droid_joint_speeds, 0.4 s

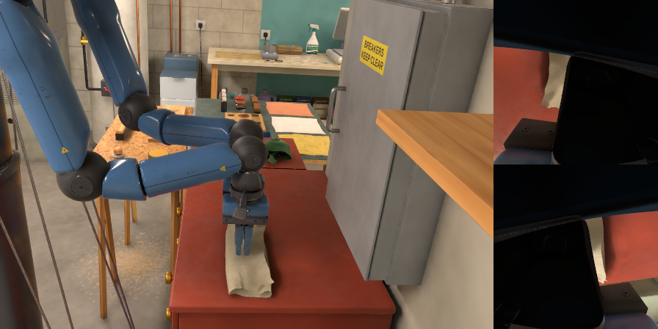R joints -9 9 95 0 -103 -81, 484 -151 967, 0 0 -100, 100 0 0, 7. L joints -33 20 78 0 -99 -57, 484 -42 967, 0 1 -100, -100 0 0, 0. Torso joints 844. Base. Camera 417 -979 1530, 7 91 -40, 100 -5 6

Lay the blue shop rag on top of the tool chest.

[0.00, -0.14, 0.41, -0.03, -0.07, 0.16, 0.76, 0.18, -0.20, 0.52, -0.07, -0.20, -0.20, 0.74, 0.000, 0.000, 0.000, 0.000]
